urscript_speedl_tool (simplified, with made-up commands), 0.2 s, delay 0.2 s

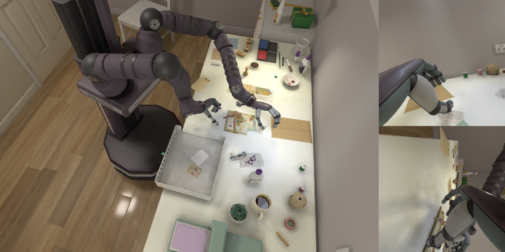R 166 1101 804, 71 69 -15, 21 0 98, 65, tips 15 -13 139, 15 97 141, 7 35 80, -9 32 70, -22 31 63. L 432 1087 722, 34 60 -73, -76 63 16, 50, tips 15 -10 139, 21 -75 141, 4 -75 141, -12 -75 136, -28 -77 121. Camera 1131, 0 83 55, 100 0 0

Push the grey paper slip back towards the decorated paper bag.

right: speedl(in_tool([0.000, 0.000, 0.000, 0.00, 0.00, 0.00]), a=5)
right: rq_move(111)
right: set_thumb([0.000, 0.000, 0.000])
right: set_index([0.000, 0.000, 0.000])
right: set_middle([0.000, 0.000, 0.000])
right: set_ring([0.000, 0.000, 0.000])
right: set_little([0.000, 0.000, 0.000])
left: speedl(in_tool([-0.028, 0.022, 0.013, 0.07, -0.10, -0.09]), a=5)
left: rq_move(143)
left: set_thumb([0.000, 0.000, 0.000])
left: set_index([0.000, 0.000, 0.000])
left: set_middle([0.000, 0.000, 0.000])
left: set_ring([0.000, 0.000, 0.000])
left: set_little([0.000, 0.000, 0.000])
